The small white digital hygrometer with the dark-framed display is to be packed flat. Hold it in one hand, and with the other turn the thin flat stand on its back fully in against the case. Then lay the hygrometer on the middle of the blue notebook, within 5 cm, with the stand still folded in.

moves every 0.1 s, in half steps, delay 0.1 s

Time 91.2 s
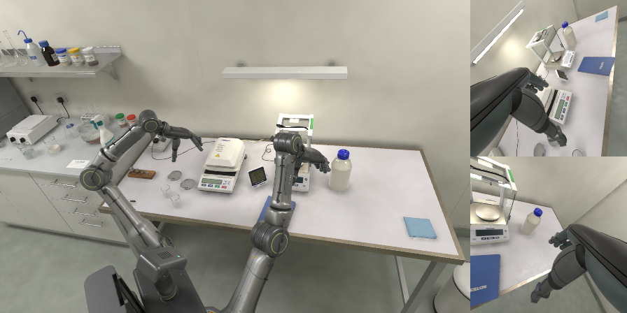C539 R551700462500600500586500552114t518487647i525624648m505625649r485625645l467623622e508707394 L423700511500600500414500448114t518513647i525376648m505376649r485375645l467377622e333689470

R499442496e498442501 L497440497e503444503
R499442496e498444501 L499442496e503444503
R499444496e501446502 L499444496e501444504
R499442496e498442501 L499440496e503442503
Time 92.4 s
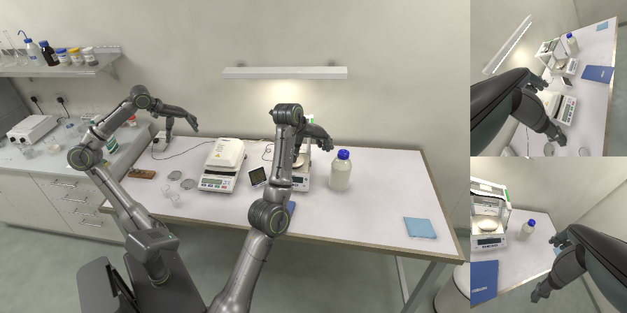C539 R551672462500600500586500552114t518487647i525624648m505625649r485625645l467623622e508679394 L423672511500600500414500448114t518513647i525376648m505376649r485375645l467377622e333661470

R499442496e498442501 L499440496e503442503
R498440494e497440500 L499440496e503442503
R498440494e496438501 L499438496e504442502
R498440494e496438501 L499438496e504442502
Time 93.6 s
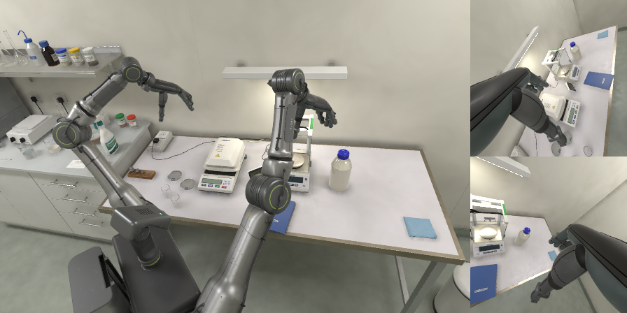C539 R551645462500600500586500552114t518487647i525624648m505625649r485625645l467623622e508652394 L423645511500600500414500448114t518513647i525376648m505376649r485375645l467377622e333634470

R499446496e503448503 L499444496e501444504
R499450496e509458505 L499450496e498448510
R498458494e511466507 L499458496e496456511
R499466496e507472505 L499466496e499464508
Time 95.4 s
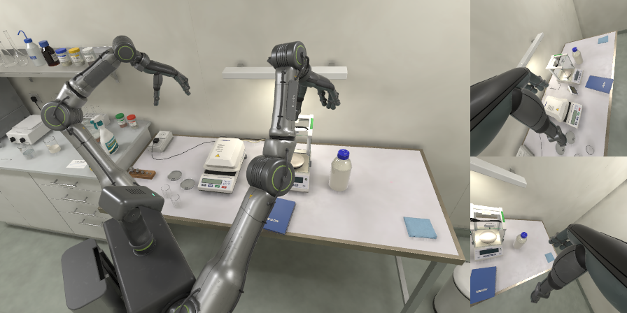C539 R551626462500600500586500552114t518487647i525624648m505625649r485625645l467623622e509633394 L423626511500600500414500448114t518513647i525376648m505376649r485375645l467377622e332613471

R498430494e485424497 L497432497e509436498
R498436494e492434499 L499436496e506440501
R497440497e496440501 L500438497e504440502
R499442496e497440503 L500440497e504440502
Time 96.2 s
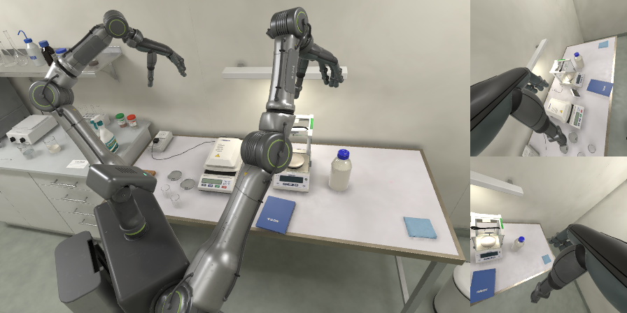C539 R551606462500600500586500552114t518487647i525624648m505625649r485625645l467623622e508612394 L423606512500600500414500448114t518513647i525376648m505376649r485375645l467377622e333593470

R498442494e498442501 L499442496e503442503
R499442496e496440501 L499440496e504442505
R499442496e498442501 L500440497e504442505
R498442494e498442501 L499440496e504442505
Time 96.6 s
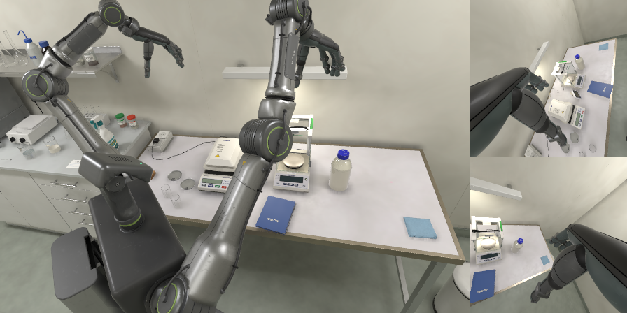C539 R551596462500600500586500552114t518487647i525624648m505625649r485625645l467623622e508603394 L423596511500600500414500448114t518513647i525376648m505376649r485375645l467377622e333584470

R498442494e498442501 L499440496e503442503
R498444494e500446503 L499444496e502444506
R498450494e509458505 L499450496e498448510
R498462494e511470507 L499462496e497458513
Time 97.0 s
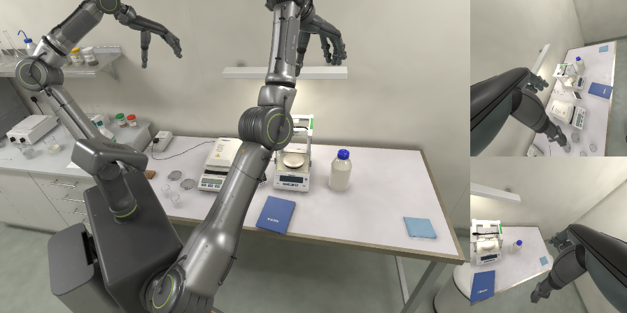C539 R551587462500600500586500552114t518487647i525624648m505625649r485625645l467623622e509594394 L423587512500600500414500448114t518513647i525376648m505376649r485375645l467377622e332575470

Re508482507 L499474496
R499490496
hold
hold
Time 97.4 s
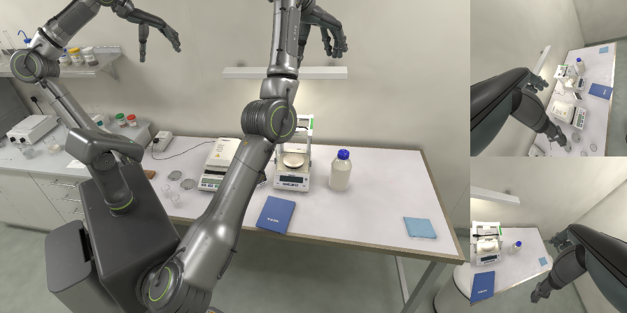C539 R551584462500600500586500552114t518487647i525624648m505625649r485625645l467623622e510593395 L423584512500600500414500448114t518513647i525376648m505376649r485375645l467377622e332572471

hold
hold
Li501500500r500504501
Li502500500m501500500r500527498l501515506
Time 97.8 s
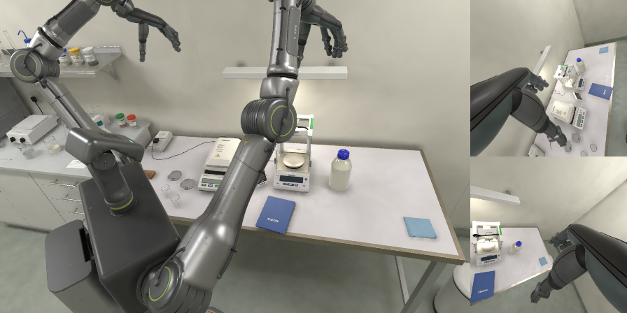C539 R551584462500600500586500552114t518487647i525624648m505625649r485625645l467623622e510593394 L423584511500600500414500448114t518513647i525376648m505376649r485375645l467377622e332572471

L499498496i503500500m502500500r501567476l505551504
Lm502500500r503569446l509573476
Lm502500500r503543440l506557447
Lr502512459l503524449
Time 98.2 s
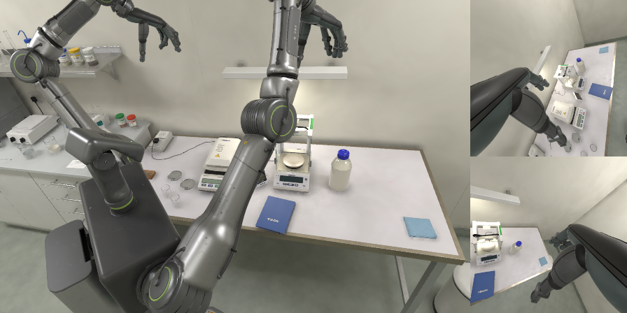C539 R551584462500600500586500552114t518487647i525624648m505625649r485625645l467623622e510593394 L423584512500600500414500448114t518513647i528376648m507376649r487449606l473444614e332572471

Ll500502474
R498498494 Lr500499496l500499491
Rt502501500i500501500 Lr500500499l500499496
Rt528518503i501511495m500506499r500502500 Lr500500499l501500498
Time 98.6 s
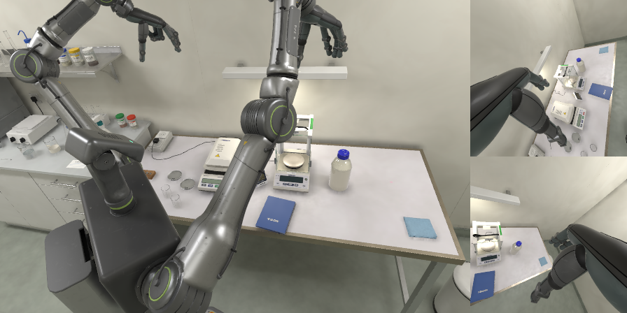C539 R551584462500600500586500552114t518487647i525624648m505625649r485625645l467623622e510592394 L423584511500600500414500448114t518513647i528376648m508376649r488452579l474454573e332572471

Rt562553492i503523489m500520496r499512496l498503498 Ll501500499
Rt568586470i505539475m500539487r497526489l495507496
Rt534603448i505536473m501547477r496531484l490516488
Rt487587449i504522481m501533479r496528482l488521480
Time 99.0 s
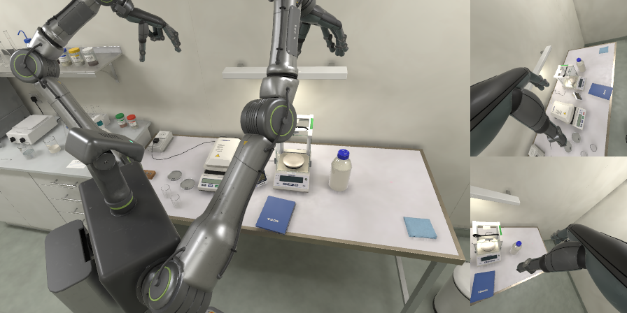C539 R551584462500600500586500552083t590553631i529653633m505656641r483645638l464626621e510592394 L423584511500600500414500448114t518513647i528376648m508376649r488452579l475454571e332572471

Rm500516486
Rt484518490i501505495r498511489l496505495
Rt496497503i495489510m499487511r499502497l498503497
Rt496479513i489449530m499438527r501465519l501486510
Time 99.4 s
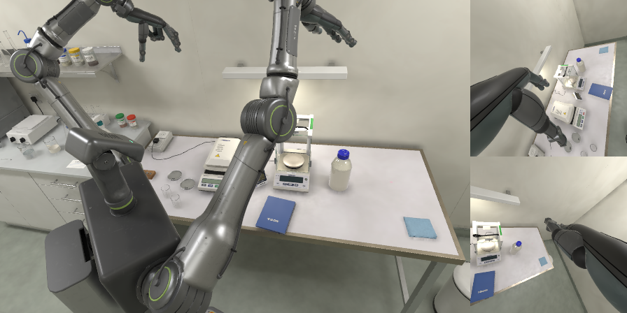C539 R551584462500600500586500552035t571620591i531667620m505680623r480668620l454643606e510592394 L423584511500600500414500448114t518513647i528376648m508376649r488452579l475454571e332572471

Rt483464514i490410530m501388501r505405513l508441518
Rt465453505i495410515m503395458r508387466l518409490
Rt458452490i499446500m503439440r507422442l517424456
Rt464453489i500477496m502483462r503475450l518466450
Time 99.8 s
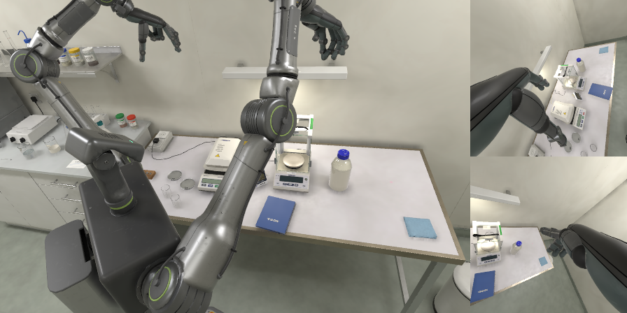C539 R551584462500600500586500552000t565602608i519575652m506559613r486556614l460560612e510592394 L423584512500600500414500448114t518513647i528376648m508376649r488452579l475454571e332572471

Rt465453489i500488497l506495473
Rt467454489i500489497m500499497r500500493l501500492
Rt467453489i499491497l500500497
Rt465452488m500500499 L497500497
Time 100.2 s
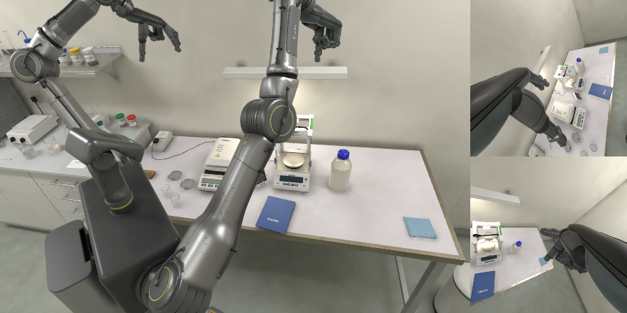C539 R551584462500600500586500552000t563602609i519568651m507552589r488548580l474546573e510592394 L423584511500600500414500448114t518513647i528376648m508376649r488452579l475454571e332572471

Rt481448480i498494497 L496504501
Rt488462494i497501500 L494508505501502502500
Ri495511504 L492516512
Rt493487500 L491522518501504504500
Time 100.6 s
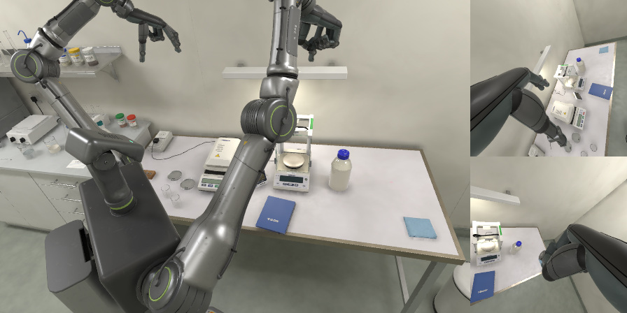C539 R551584462500600500586500552000t538567597i523545643m507552589r488547579l474546571e510592394 L422585512500600500414500449114t518513647i528376648m508376649r488452579l475454571e331573473

Rt494487501i494514504 L489530522502504506500
Rt494486501i494515503 L489534527502504506500
Rt494486502i494514503 L487540531503506507500
Rt497493500i496505500 L488546536503506507500
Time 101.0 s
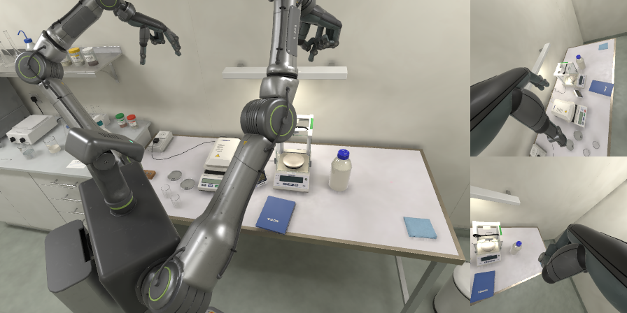C539 R551584462500600500586500552000t533556598i521556646m507552589r488547579l474546571e510592394 L421590517497600501413498450114t518513647i528376648m508376649r488452579l475454571e330578479

Rt498496499i496502500 L489552537505508509500
L491558540505508509500
Rt497499499 L494562543506510511500
Rt497500499 L497566544506510511500
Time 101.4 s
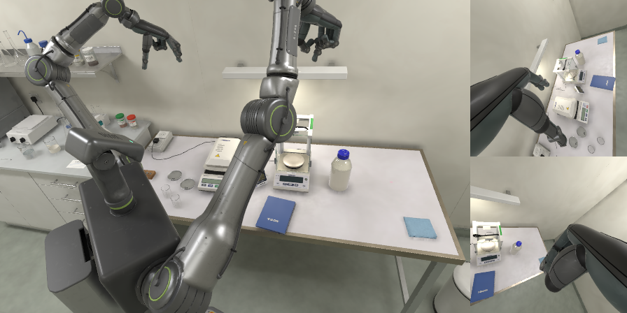C539 R551584462500600500586500552000t531551597i520560647m507552589r488547579l474546571e510592394 L419598524493600503411495454114t518513647i528376648m508376649r488452579l475454571e329586490

Rt497501499 L502568544508512509500
Rt497501499 L507570543508512509500
L511570542510512510500
L517570540512512508500
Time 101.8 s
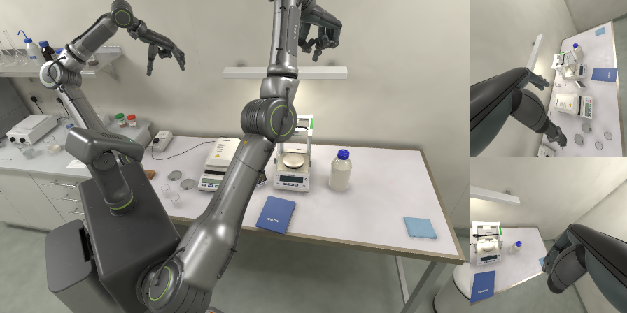C539 R551584462500600500586500552000t527551596i520560647m507552589r488547579l474546571e510592394 L419609532488599507409492460114t518513647i528376648m508376649r488452579l475454571e331596502

L522570536512514508500
Rt499501500 L528570534512514506500
L531568532512514506500e539586577
L535566528514514504500e545588575
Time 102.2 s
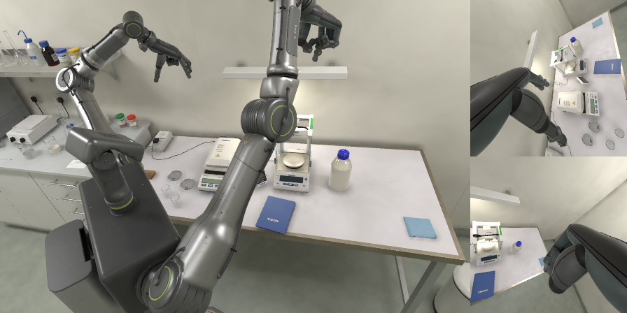C539 R551584462500600500586500552000t525552596i520560647m507552589r488547579l474546571e510593394 L424622539485598515406490466114t518513647i528376648m508376649r488452579l475454571e335609514

L540562524515514503500e546582566
Rt500500499 L543558519515512503500e549584561
L545552515514512502500e555582559
L547546511513512500500e558580556
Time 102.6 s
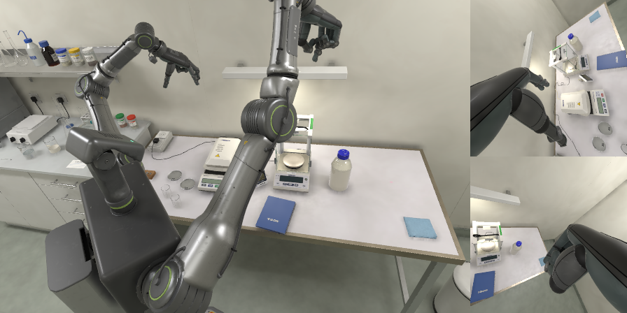C539 R551584463500600500586500552000t525552596i520560647m507552589r488547579l474546571e510593394 L430631544484596523405491472114t518513647i528376648m508376649r488452579l475454571e342621523

L548542508514512499500e559576550
L548538505514510499500e559574545
L547534504513510497500e560570539
L546528499513508497500e559566535
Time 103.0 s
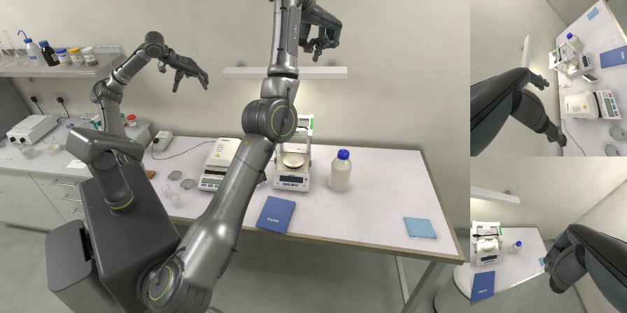C539 R551584462500600500586500552000t525552595i520560647m507552589r488547579l474546571e510593394 L437638546486594530403493477114t518513647i528376648m508376649r488452579l475454571e351631530

L542524497510508497500
L537518496510506497500
L533516494507506497500
L529512495507506497500
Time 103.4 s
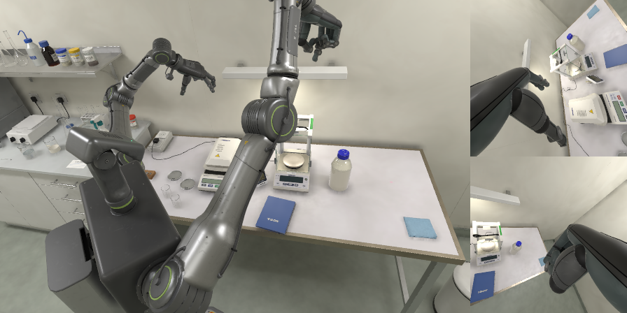C539 R551584462500600500586500552000t525552595i520560647m507552589r488547579l474546571e510593394 L444642547489593536402496481114t518513647i528376648m508376649r488452579l475454571e358639534

L523510494506504498500
L518506493
L511502494503502497500
L506500495
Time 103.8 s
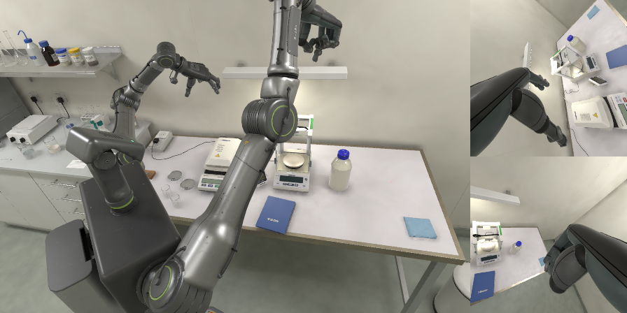C539 R551584462500600500586500552000t525552595i520560647m507552589r488547579l474546571e510593394 L448644547491592539402498482114t518513647i528376648m508376649r488452579l475454571e362643536

hold
hold
hold
hold
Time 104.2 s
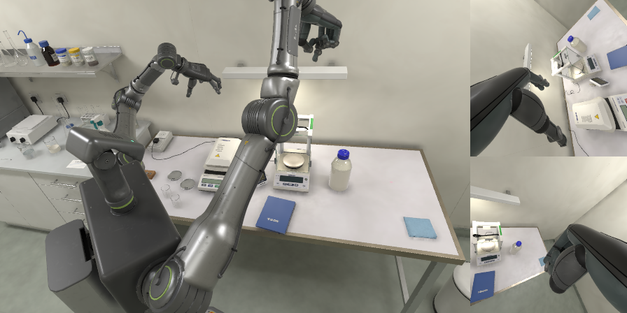C539 R551584462500600500586500552000t525552595i520560647m507552589r488547579l474546571e510593394 L449644547492591540401499483114t518513647i528376648m508376649r488452579l475454571e362643536

L499498496
hold
L498496494
L498496491
hold
L497496493
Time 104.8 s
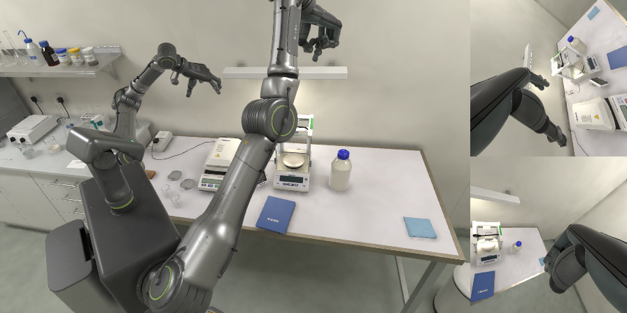C539 R551584462500600500586500552000t525552595i520560647m507552589r488547579l474546571e510593394 L449644546492591540401499483114t518513647i528376648m508376649r488452579l475454571e362643536

hold
hold
hold
R506516498503500503500 L506510498501500502500
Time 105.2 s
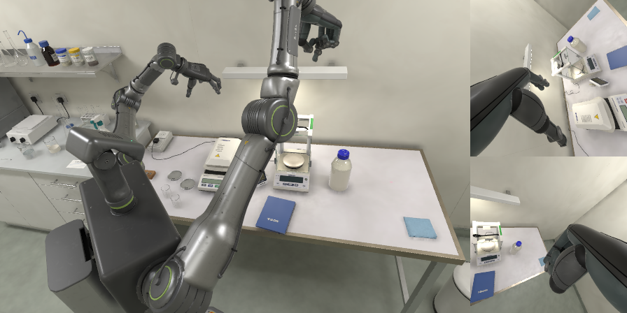C539 R551584462500600500586500552000t525552595i520560647m507552589r488547579l474546571e510593394 L449644546492591540401499483114t518513647i528376648m508376649r488452579l475454571e362642536

R514534502505498509500 L516524500503498500500
R527562511507496515500 L529544505504496502500
R539584520509496524500 L542562510506496501500
R551614528511494530500 L554584513507494502500
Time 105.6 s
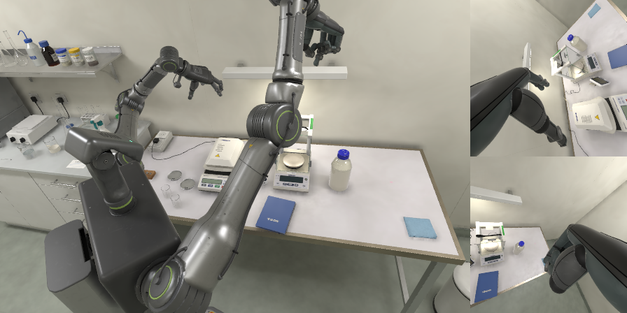C539 R554591464493600502585504553000t525552595i520560647m507552589r488547579l474546571e516599395 L452649547491591541402498482114t518513647i528376648m508376649r488452579l475454571e367649537

R558636533514494537500 L561600515507494502500
R558652533518494542500 L567610516510492502500
R556660532519496546500 L569614516510492502500
R551666525520498548500 L569616516510492502500
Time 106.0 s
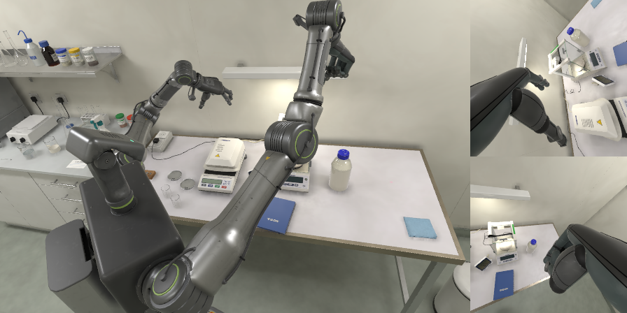C539 R563614471472596510581518557000t525552595i520560647m507552589r488547579l474546571e527614394 L463666551488589544402498478114t518513647i528376648m508376649r488452579l475454571e381669538

R548668521522502549500 L570616513510492502500
R541672513523504554500 L568616512510492502500
R538674508522506556500 L569618506510492502500
R533676499525508560500 L567620494511492501500
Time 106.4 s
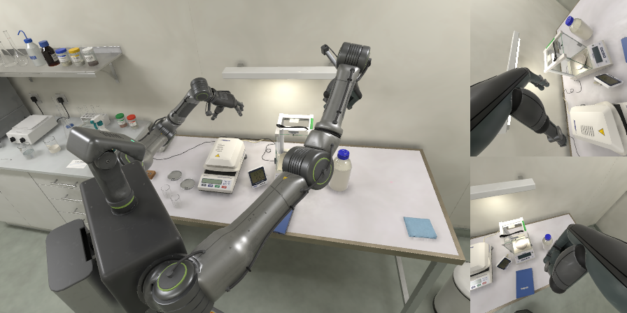C539 R569640475447582520574533559000t525552595i520560647m507552589r488547579l474546571e537636390 L474685554485587547404498473114t518513647i528376648m508376649r488452579l475454571e395692532

R531678493525512562500 L565620481511492501500
R526676484526514564500 L562620468511492501500
R522674477524516565500 L559618458510492502500
R519666469524520565500 L558618454510492502500
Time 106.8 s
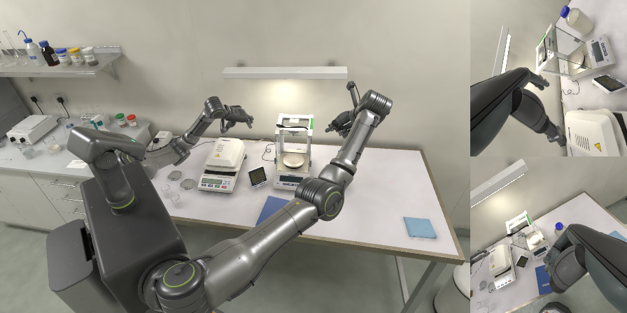C539 R573671475423553535562551560000t525552595i520560647m507552589r488547579l474546571e543660383 L485707550482584551405498468114t518513647i528376648m508376649r488452579l475454571e408714519

R518662462523522566500 L558618451510492502500
R516654453521524565500 L556620452510492502500
R514650447521524565500 L556620452511494501500
R512644442520526563500 L554620452510494502500
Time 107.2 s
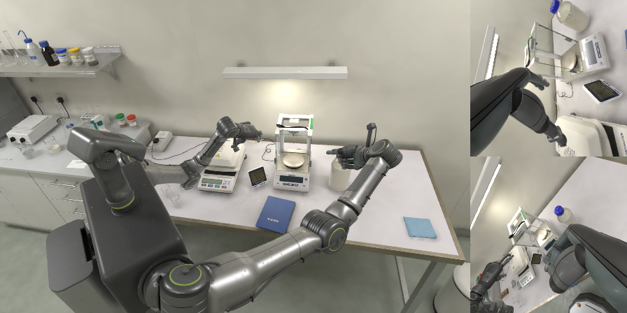C539 R575691470415523548550563559000t525552595i520560647m507552589r488547579l474546571e544685372 L493723544479582553406499465114t518513647i528376648m508376649r488452579l475454571e419733498

R511640434519528565500 L552620453510494502500
R512636429517528563500 L552622456510494502500
R511634422516530564500 L549622458510496502500
R512632416515530563500 L545612464508496501500
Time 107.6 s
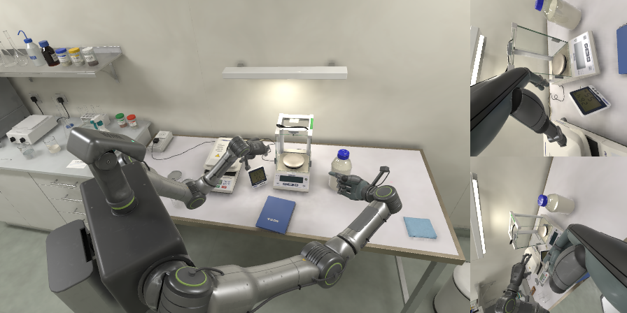C539 R578712461422488561536572559000t525552595i520560647m507552589r488547579l474546571e540706360 L501742537476579556408499461114t518513647i528376648m508376649r488452579l475454571e424745477

R510630410515532563500 L536598468
R507628404513532561500 L530576476504498499500
R505624401513532561500 L521558481
R503612405513530554500 L514536489503500500500
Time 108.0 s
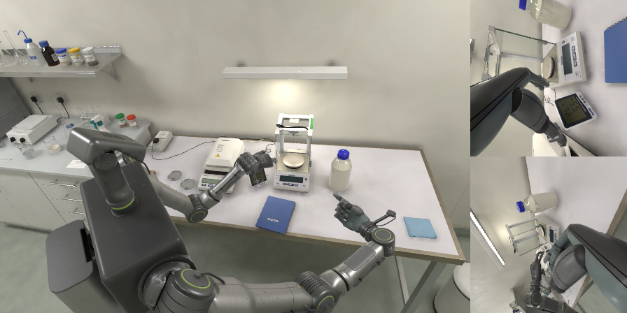C539 R581731447442460571520577560000t525552595i520560647m507552589r488547579l474546571e532724346 L507756533474578557409499459114t518513647i528376648m508376649r488452579l475454571e426749465

R503596415510526548500
R502576432509520537500
R501556448505516529500
R499534467504510517500 L497498500
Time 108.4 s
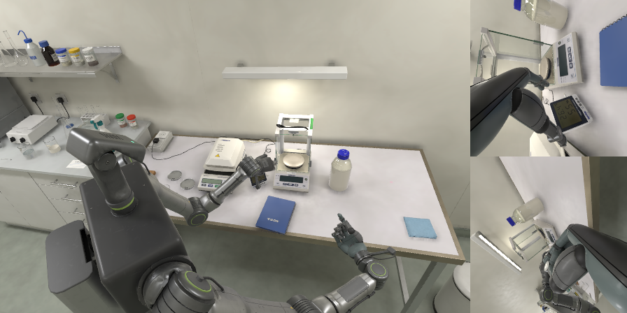C539 R583744435463445575510578562000t525552595i520560647m507552589r488547579l474546571e525734337 L508759532474577558409499460114t518513647i528376648m508376649r488452579l475454571e426750463

hold
hold
hold
R496498498
